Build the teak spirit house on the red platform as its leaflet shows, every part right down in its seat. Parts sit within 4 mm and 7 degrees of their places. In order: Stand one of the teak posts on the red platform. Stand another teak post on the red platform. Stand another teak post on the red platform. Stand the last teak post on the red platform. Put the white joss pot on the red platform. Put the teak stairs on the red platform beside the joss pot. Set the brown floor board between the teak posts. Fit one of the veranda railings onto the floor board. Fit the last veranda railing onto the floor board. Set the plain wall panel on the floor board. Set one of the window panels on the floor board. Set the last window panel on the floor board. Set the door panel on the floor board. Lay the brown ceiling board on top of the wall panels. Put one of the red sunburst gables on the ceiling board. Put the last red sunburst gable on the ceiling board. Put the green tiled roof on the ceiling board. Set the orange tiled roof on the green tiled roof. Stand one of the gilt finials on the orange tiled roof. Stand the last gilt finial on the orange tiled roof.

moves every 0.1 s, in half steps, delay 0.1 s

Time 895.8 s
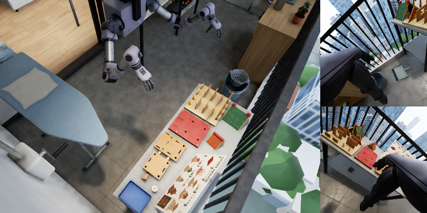C558 R495776468500600500582500443096t515488623i526605624m505606625r484606622l460602603e430795494 L634794618500600500418500558096t515512623i526395624m505394625r484394622l460398603e561800658

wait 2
Lr501511501l501502501
Lr504542494l505524507
Lr505563467l511553495
Lr504551447l512561467
Lr501523457l507539454
Lr500504479l502511465
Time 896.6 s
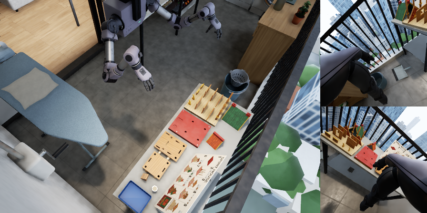C558 R495776468500600500582500442096t515488623i526605624m505606625r484606622l460602603e430795494 L634794618500600500418500558096t515512623i526395624m505394625r489460581l473460587e561800658

Lr500501493l499498484
Lr500500494l500499494
R500498500 L500498500l500500496
R500490500e500490500 L500490500e500490500
R500480500e500480500 L500480500e500480500
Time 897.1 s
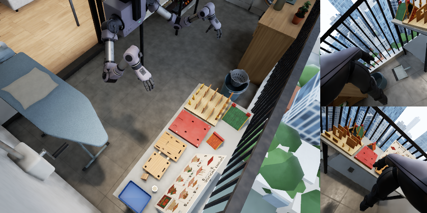C558 R495776468500600500582500442096t515488623i526605624m505606625r484606622l460602603e430794493 L634794618500600500418500558096t515512623i526395624m505394625r489460566l473462560e561799658

R500470500e498470500 L500470500e500470500
R500462500e500462500 L500462500e500462500
R500456500e504458500 L500454500e502456498
R500450500e508454499 L500448500e504454496
R500454500e506458499 L500454500e502458498
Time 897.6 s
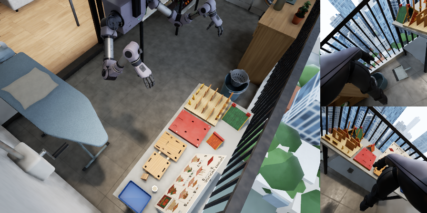C558 R495766468500600500582500442096t515488623i526605624m505606625r484606622l460602603e431784493 L634784619500600500418500558096t515512623i526395624m505394625r489460566l473462559e561789658

R500458500e502460500 L500460500e500460500
R500460500e500460500 L500462500e500460500
R500458500e500458500 L500460500e500458500
R500458500e500458500 L500458500e500458500
R500460500e500460500 L500460500e500460500
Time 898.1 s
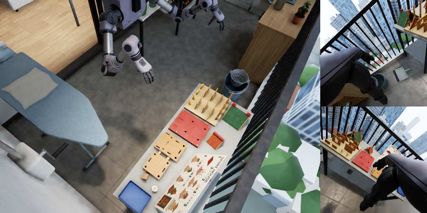C558 R495754468500600500582500442096t515488623i526605624m505606625r484606622l460602603e431773493 L634772618500600500418500558096t515512623i526395624m505394625r489460566l473462559e561778658

R500460500e500460500 L500460500e500460500
R500460500e500460500 L500460500e500458500
R500462500e500462502 L500462500e500460500
R500460500e500460500 L500460500e500460500
R500456500e500458500 L500456500e500458498
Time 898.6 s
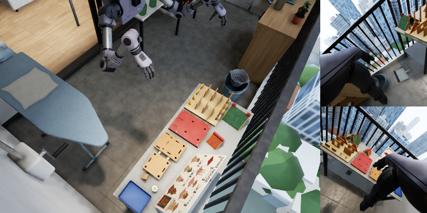C558 R495743468500600500582500442096t515488623i526605624m505606625r484606622l460602603e431762493 L634761619500600500418500558096t515512623i526395624m505394625r489460566l473462559e561767658

R500460500e500460500 L500460500e500460500
R500462500e500462500 L500462500e500462500
R500462500e500462500 L500464500e500462500
R500460500e500460500 L500460500e500460500
R500460500e500460500 L500460500e500460500
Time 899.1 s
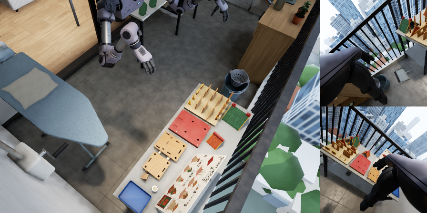C558 R495732468500600500582500442096t515488623i526605624m505606625r484606622l460602603e431751493 L634750618500600500418500558096t515512623i526395624m505394625r489460566l473462559e561756658

R500458500e500458500 L500458500e500458500
R500460500e500460500 L500460500e500458500
R500460500e500460500 L500460500e500460500
R500462500e500462500 L500462500e500460500
R500466500e496464502 L500466500e498462502
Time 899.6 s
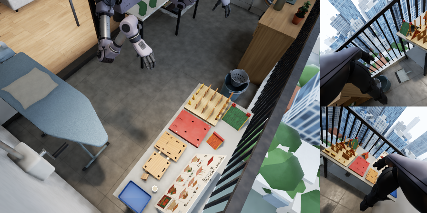C558 R495721468500600500582500442096t515488623i526605624m505606625r484606622l460602603e431740493 L634739618500600500418500558096t515512623i526395624m505394625r489460566l473462559e561745658

R500472500e490466503 L500472500e496466504
R500482500e492478503 L500482500e496478504
hold
hold
hold
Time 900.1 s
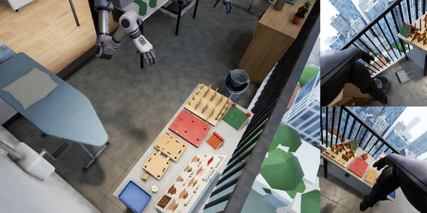C558 R495716468500600500582500443096t515488623i526605624m505606625r484606622l460602603e430735494 L634734618500600500418500558096t515512623i526395624m505394625r489460566l473462559e560740659

hold
hold
hold
B505498494
B514495483
B524490471
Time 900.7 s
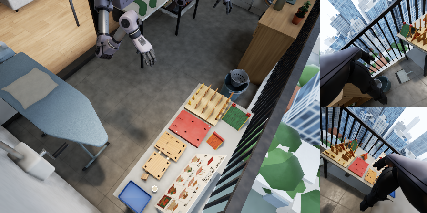C558 R494717466500600500581500441096t515488623i526605624m505606625r484606622l460602603e429735492 L635734616500600500419500559096t515512623i526395624m505394625r489460566l473462559e563740654

B534486460
B542482450
B549479441
B554476434
B558475429
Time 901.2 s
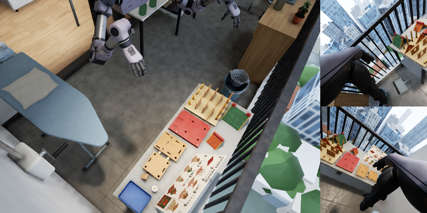C558 R478716441500600500569500428096t515488623i526605624m505606625r484606622l460602603e417735477 L643734563500600500431500572096t515512623i526395624m505394625r489460566l473462559e580740609

B560474426
B561472425
B560472426
B559473428
B556476432
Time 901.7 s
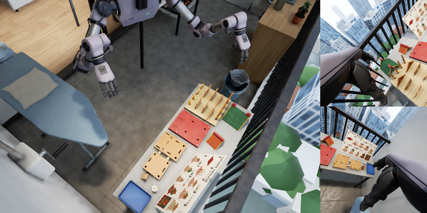C558 R444716408500600500547499412096t515488623i526605624m505606625r484606622l460602603e395735460 L636734480500600500453500588096t515512623i526395624m505394625r489460566l473462559e589740542

B550479439
B544481446
B535485457
B527489467
B517494479
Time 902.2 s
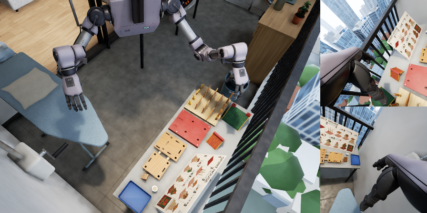C558 R415716391500600499528499404096t515488623i526605624m505606625r484606622l460602603e379735452 L617734423500600500472500596096t515512623i526395624m505394625r489460566l473462559e584740497

B508497491
hold
hold
hold
hold
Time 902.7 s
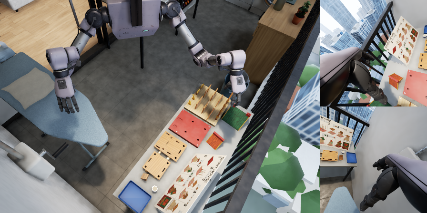C558 R411716390500600500526500403096t515488623i526605624m505606625r484606622l460602603e378735451 L614734416500600500474500597096t515512623i526395624m505394625r489460566l473462559e584740494

hold
hold
R508518499500498498500 L507528513500498500500t500497501i500503501m500503500
R518540496498496498500 L514558525t500494501i499506501m500507500
R528564496496494496500 L521582536500496500500t500491501i499509501m500510500
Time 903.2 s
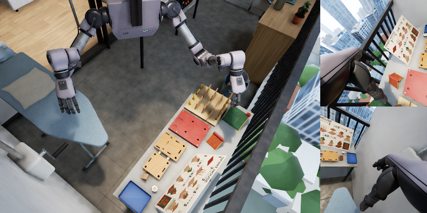C558 R413720389501600499527499404096t515488623i526605624m505606625r484606622l460602603e379738453 L616740419500600500473500596096t515510624i526398625m505397625r489460566l473462559e585743500

R534578497492492495500 L527592538500492500500t500490501i499510500m500511500
R534588499490494495500 L526602542500490500500t500489500i499510500m500511500
R534592505488494495500 L526602542500492500500t500489500i499510500m500511500
R531592511486494497500 L527602538500492500500t500489500i499510500m500511500
R527590514484496499500 L527602534500492500500t500490500i499510500m500511500
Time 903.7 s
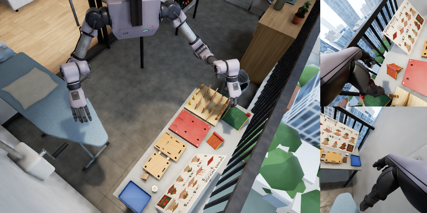C558 R422743389505599490533489406096t515488623i526605624m505606625r484606622l460602603e385755469 L623767429500600501466499594064t515493625i524414626m505414625r489460566l473462559e588750522

R522590522480498498500 L525606534500492500500t500489500i499511500m500511500
R519592534478498500500 L523608534500492500500t500490500i499511500m500511500
R514586545476500502500 L518606528498492500500t500490500i499511500m500511500
R514580553476502504500 L514602521498492500500t500490500i499506500m500507500
R509574565477502506500 L509586515t500491500i499506500m500505500
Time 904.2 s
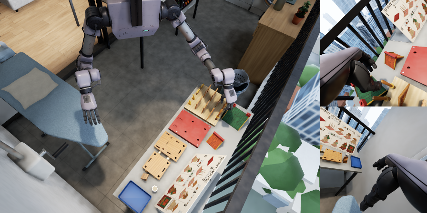C558 R427767398504595470534470411096t515488623i526605624m505606625r484606622l460602603e395769500 L629795437499600500460500591032t515478625i523430626m505431625r489460566l473462559e584755532

R506564571481504506500 L503568506500496498500t500496500i500505500m500504500
R503548562486504505500 L500558500t500500499i500502500m500501500
R502530544492502501500 L500550498t500495499i500504499m500503499r500500499l500500499
R500516522496502500500 L498544496t500498500i500501500m500501500r500500501l500500501
L498540498r500500501l500500501
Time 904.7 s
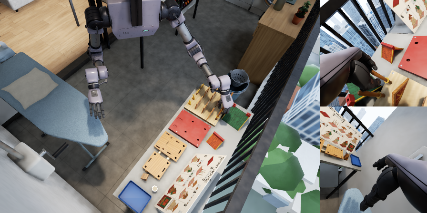C558 R428778412500591459532461414096t515488623i526605624m505606625r484606622l460602603e405770527 L629812438500600500458500591021t515471624i522435625m505435625r489460566l473462559e578759530

L500524500i500499500r500500501l500500501
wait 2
L500500500
Lt500497500i500502500m500502500
hold
Lm500502500
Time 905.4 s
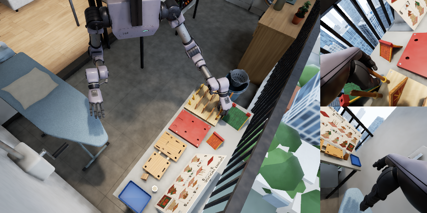C558 R428778412500591459532461414096t515488623i526605624m505606625r484606622l460602603e405770527 L629814438500600500458500591019t515470624i522436625m505436625r489460566l473462560e577760529

Lt501497500i500502500m500502500
Lt501496500m500502500
Li500502500m500503500
Lt501496500m500503499
Lt501496500i500502500m500503499
Lt501496499m500503499
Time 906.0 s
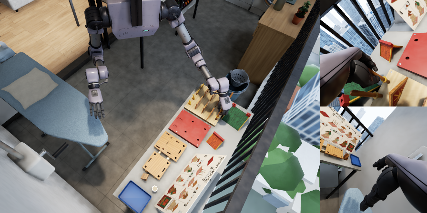C558 R428778412500591459532461414096t515488623i526605624m505606625r484606622l460602603e405770527 L629814438500600500458500591010t516464625i522438625m505440625r489460566l473462560e577760529

Lt501495499i500502500
Lt501494499i500502500m500503500
Li500502500m500503499
Lt500494498i500503499
Lt500493498i500504499
